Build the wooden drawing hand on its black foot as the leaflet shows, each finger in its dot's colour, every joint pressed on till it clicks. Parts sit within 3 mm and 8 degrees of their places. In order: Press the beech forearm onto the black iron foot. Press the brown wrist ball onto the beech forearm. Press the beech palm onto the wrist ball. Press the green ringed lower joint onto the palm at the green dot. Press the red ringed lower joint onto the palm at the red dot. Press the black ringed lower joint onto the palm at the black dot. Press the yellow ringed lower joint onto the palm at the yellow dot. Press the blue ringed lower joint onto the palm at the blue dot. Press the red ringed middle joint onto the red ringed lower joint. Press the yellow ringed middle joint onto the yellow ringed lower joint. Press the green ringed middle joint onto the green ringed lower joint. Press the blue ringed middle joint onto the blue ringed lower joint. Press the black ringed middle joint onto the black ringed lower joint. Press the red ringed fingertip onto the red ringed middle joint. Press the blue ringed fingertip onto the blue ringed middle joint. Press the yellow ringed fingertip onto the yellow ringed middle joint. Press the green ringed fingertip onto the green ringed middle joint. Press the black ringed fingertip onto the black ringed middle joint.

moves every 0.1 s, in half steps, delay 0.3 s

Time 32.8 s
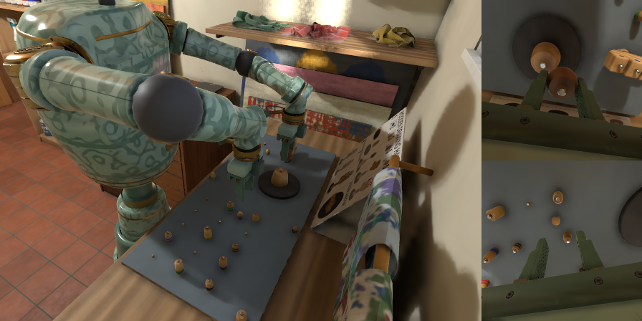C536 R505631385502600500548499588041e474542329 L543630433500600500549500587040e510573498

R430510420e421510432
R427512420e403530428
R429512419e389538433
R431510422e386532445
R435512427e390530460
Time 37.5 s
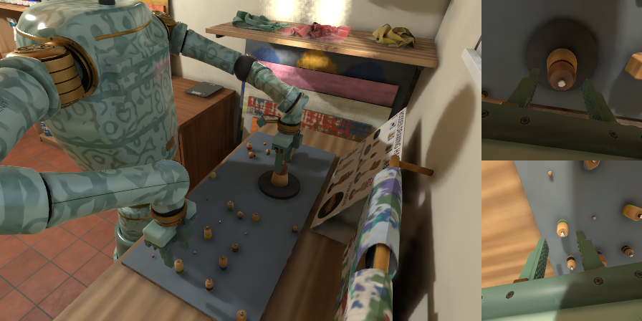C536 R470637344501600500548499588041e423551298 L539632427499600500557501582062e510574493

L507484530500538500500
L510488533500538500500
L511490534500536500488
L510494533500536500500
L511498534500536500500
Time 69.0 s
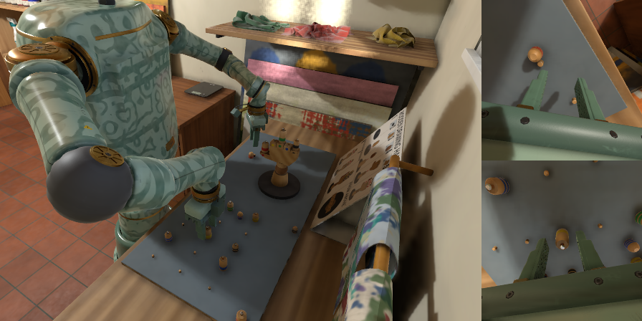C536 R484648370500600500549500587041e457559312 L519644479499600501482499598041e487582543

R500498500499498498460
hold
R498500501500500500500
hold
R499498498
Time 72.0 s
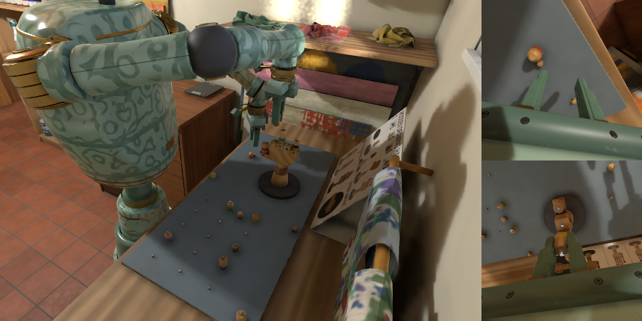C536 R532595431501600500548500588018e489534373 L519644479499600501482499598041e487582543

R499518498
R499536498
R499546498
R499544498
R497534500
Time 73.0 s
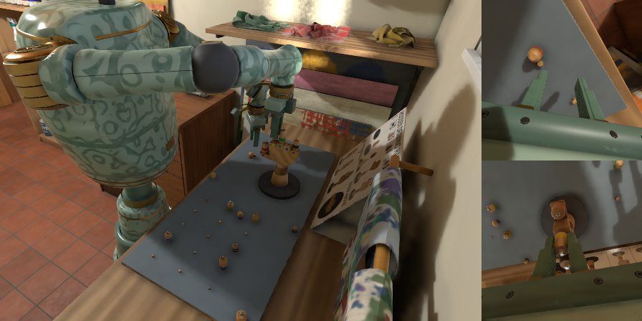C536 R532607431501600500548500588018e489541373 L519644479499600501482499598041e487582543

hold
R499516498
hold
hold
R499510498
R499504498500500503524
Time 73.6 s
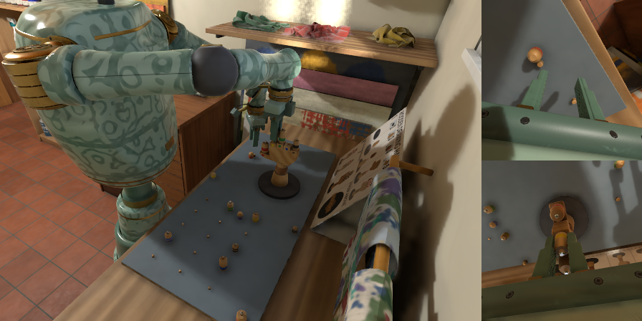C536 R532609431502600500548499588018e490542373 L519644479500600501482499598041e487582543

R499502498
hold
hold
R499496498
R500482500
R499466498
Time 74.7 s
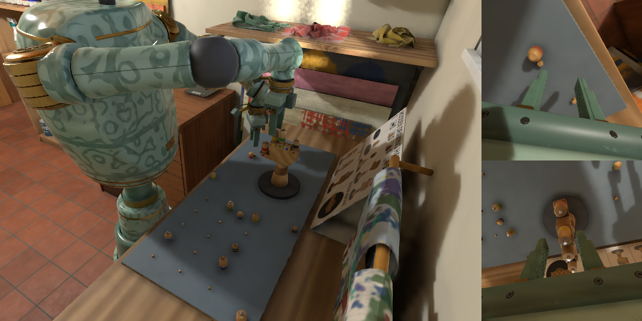C536 R531600430501600500548500588042e489538372 L519644479499600501482499598041e487582543

R433502418
R436512415
R439518413
R445526411
R450532410
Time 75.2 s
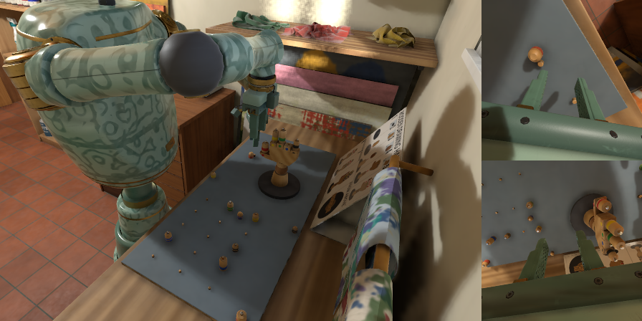C536 R515596411502600500548499588042e483532349 L519644479499600501482499598041e487582543

R454536409
R461540409
R466546408
R471550412
R477554412
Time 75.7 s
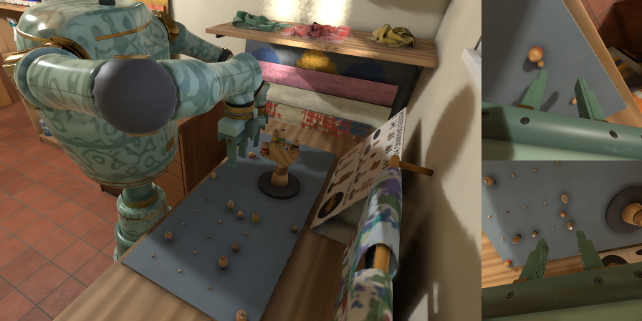C536 R501604387501600500548499588042e470535325 L519644479499600500482499598041e487582543

R482556413
R487562417
R494566422499502498500
R497568430
R501568442
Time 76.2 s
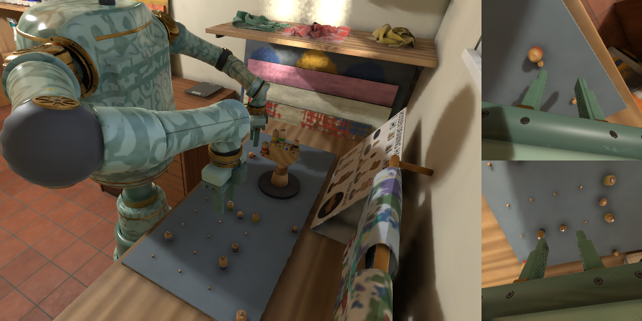C536 R495620361501600500548499588042e451543308 L519644479499600501482499598041e487582543

R503558460
R502546479
R501524492
hold
hold
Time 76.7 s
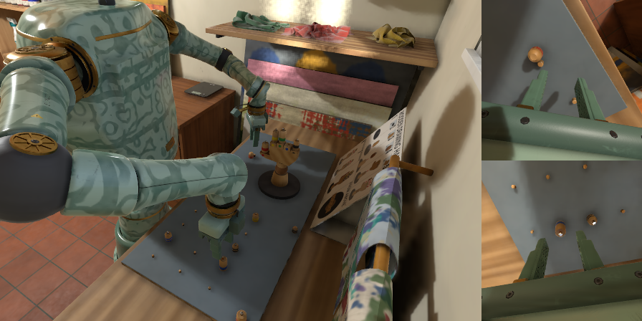C536 R496636347501600500549499587042e445550305 L519644479499600501482499598041e487582543

hold
hold
hold
R501498502
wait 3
R499532498
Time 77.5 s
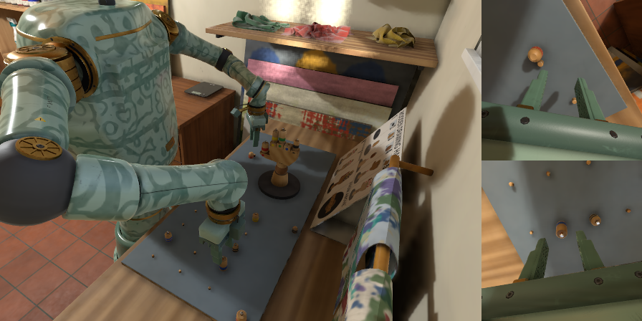C536 R496638347501600500549499587042e446551305 L519644479499600501482499598041e487582543

R497562500
R497560500
R500540500
R498520501
R497506500
hold
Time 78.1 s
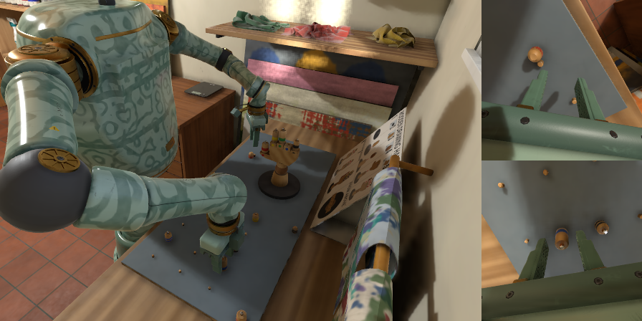C536 R496649347501600500549499587042e448557307 L519644479499600501482499598041e487582543

R500498500500498500460
hold
hold
hold
R500498500
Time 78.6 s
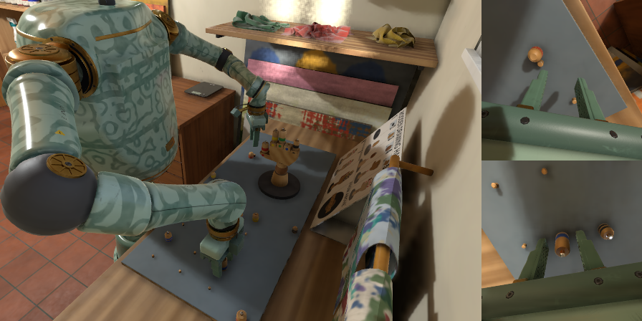C536 R496650347501600500548499588024e448557307 L519644479499600501482499598041e487582543

R500484500
R501464502
R510442510
R524424519
R541420534
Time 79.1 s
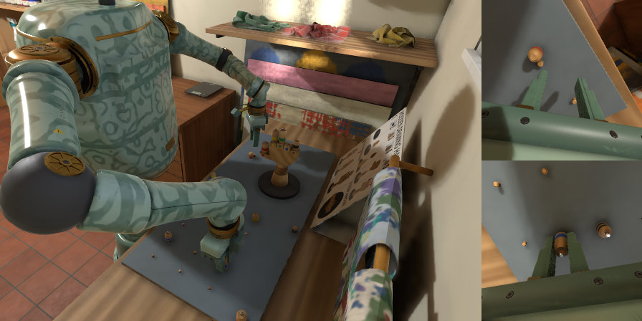C536 R496648347501600500548499588018e448557307 L519644479499600501482499598041e487582543

R553424547
R562428559
R562436566
R563442570
R563448573
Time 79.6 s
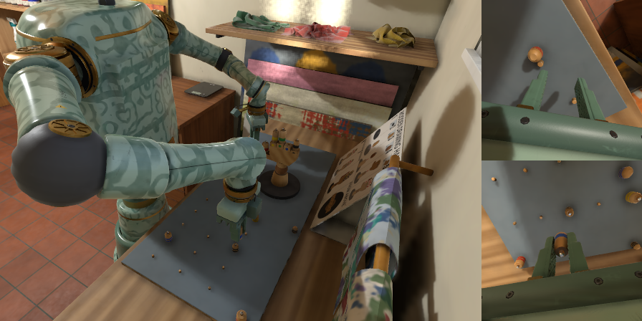C536 R506628355501600500548500588018e453548309 L519644479499600501482499598041e487582543

R561452577
R559454581
R557456585
R553458587
R549460591
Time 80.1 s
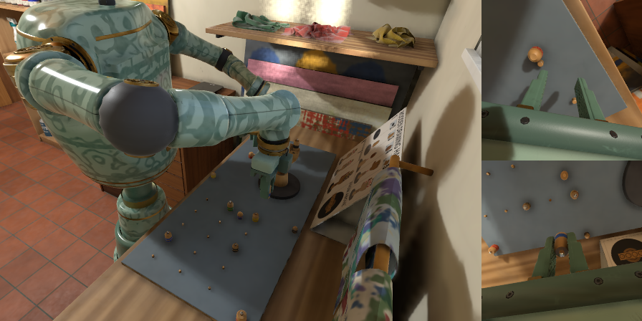C536 R523613375500600500548500588018e471542324 L519644479499600501482499598041e487582543

R545464593
R541466597
R536466598
R529468596
R521474587
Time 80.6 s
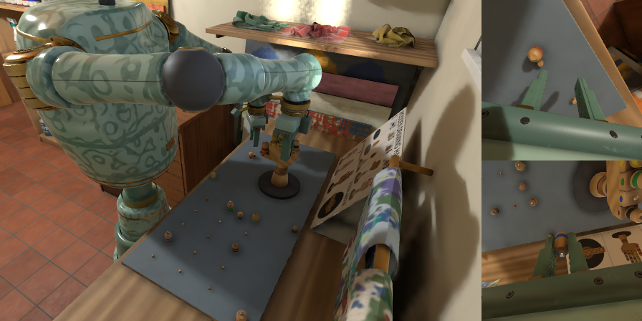C536 R536603400500600500548500588018e484537348 L519644479499600501482499598041e487582543

R513480570
R507486550
R502492526
R499498508
hold
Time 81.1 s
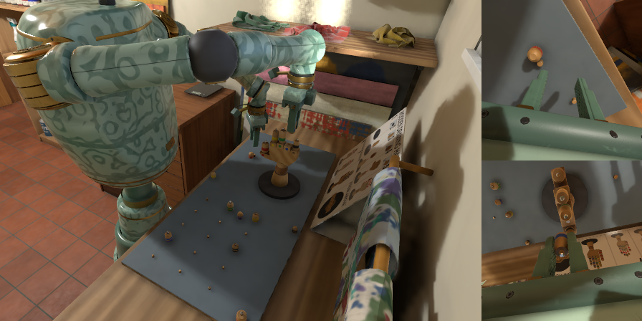C536 R542595424501600500548500588018e489535375 L519644479499600501482499598041e487582543

hold
hold
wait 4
R499518498
R498536497
R499544498
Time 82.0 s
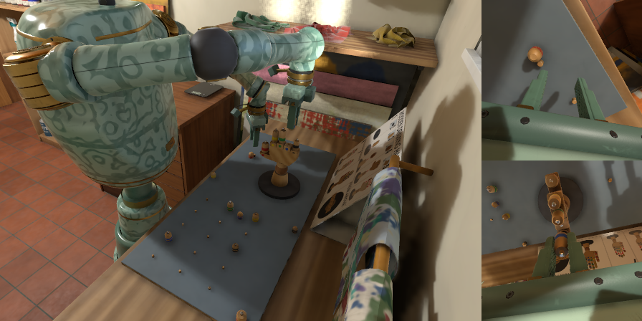C536 R542595426501600500548500588018e489535376 L519644479499600501482499598041e487582543

R499542498
R498534501
R498522501
R498518501
R497516500
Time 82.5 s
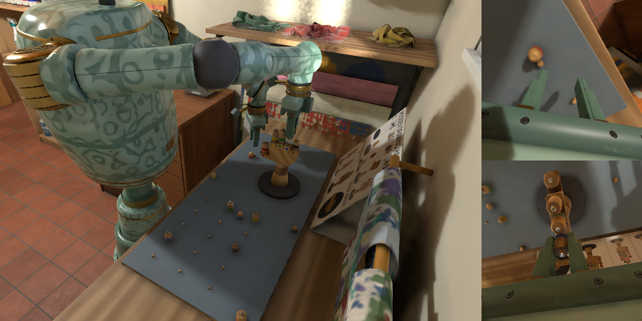C536 R542604425501600500548500588018e490540376 L519644479499600501482499598041e487582543

R497520500
R499524498
hold
hold
hold
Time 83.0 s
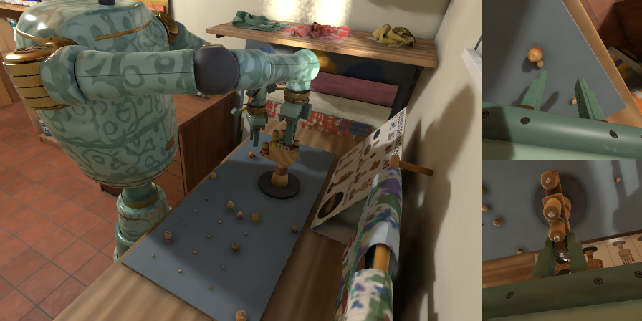C536 R542608425502600500548499588018e490543376 L519644479500600501482499598041e487582543

R497510500
R497504500500500503524
hold
R499502498
hold
R497494500
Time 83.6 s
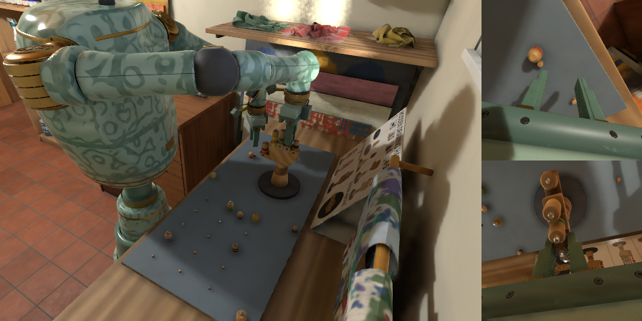C536 R542609425501600500548500588030e490543376 L519644479499600501482499598041e487582543

R500482500
R500464500
R500438500
R496422495
R476428471
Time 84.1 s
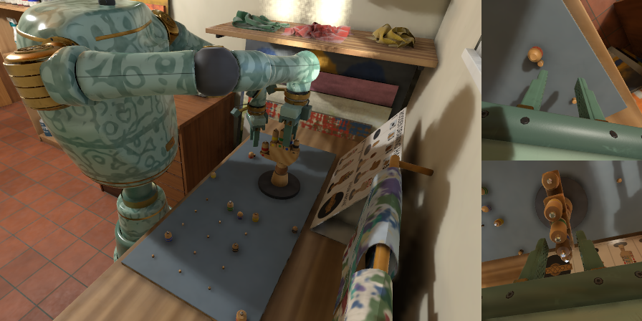C536 R542607425500600500548500588042e490541376 L519644479499600501482499598041e487582543

R453446445
R441472422500500500500
R438496411
R441512409e467502392
R443520408e463514398
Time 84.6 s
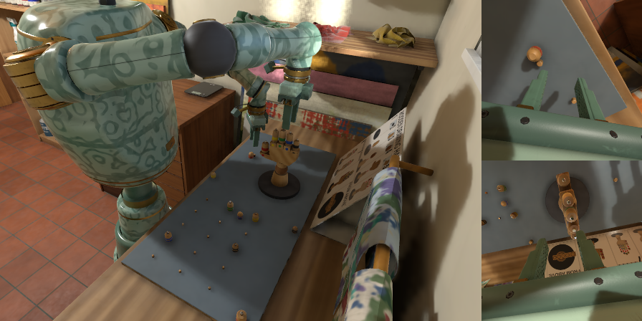C536 R537591419501600500548500588042e487531366 L519644479499600500482499598041e487582543

R447526407e455512404
R451532405
R454536402
R459536403
R462540403
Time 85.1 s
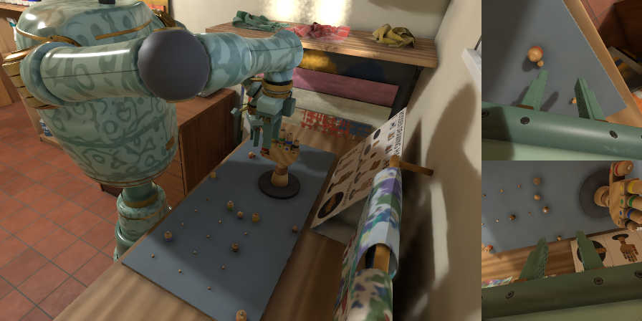C536 R522593395502600500548499588042e478530337 L519644479499600500482499598041e487582543

R467542402
R469544403
R472546403
R476548405
R481550404
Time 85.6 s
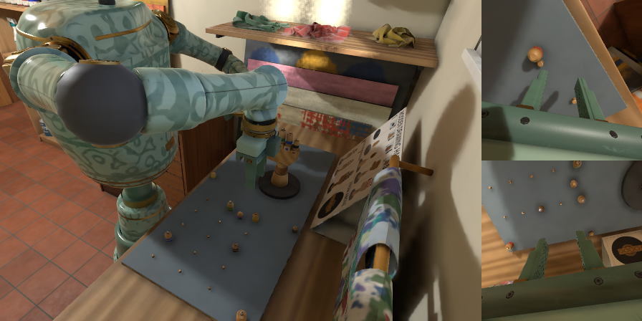C536 R512604368501600500548499588042e462535317 L519644479499600500482499598041e487582543

R485552406
R487554407
R491558409
R495562411
R499564423
